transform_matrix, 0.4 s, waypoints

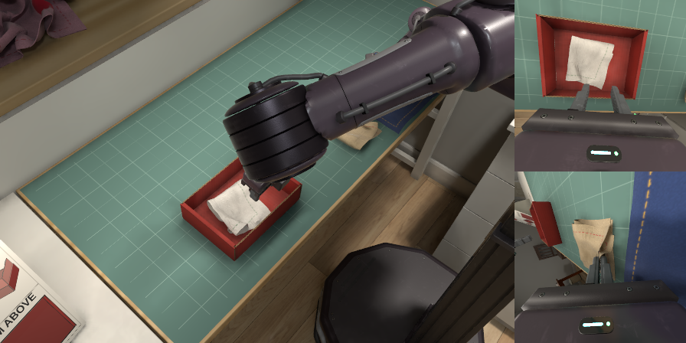R 353 -120 26, 0 77 -64, 0 -64 -77, 2. L 364 296 117, 21 -9 -97, -1 -100 9, 40. Base. Camera -25 783 979, 39 -47 -79, -74 -67 3
right matrix: 1.000 0.001 -0.003 0.353 0.003 -0.637 0.771 -0.120 -0.001 -0.771 -0.637 0.026; gripper: 0.002
left matrix: 0.978 -0.007 0.206 0.364 0.012 -0.996 -0.088 0.296 0.206 0.088 -0.975 0.117; gripper: 0.040
base: 0.000 0.000 0.000

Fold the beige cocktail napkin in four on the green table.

right matrix: 1.000 0.004 -0.001 0.354 0.003 -0.646 0.763 -0.121 0.003 -0.763 -0.646 0.028; gripper: 0.015
left matrix: 0.979 -0.007 0.206 0.364 0.012 -0.996 -0.089 0.296 0.206 0.089 -0.974 0.117
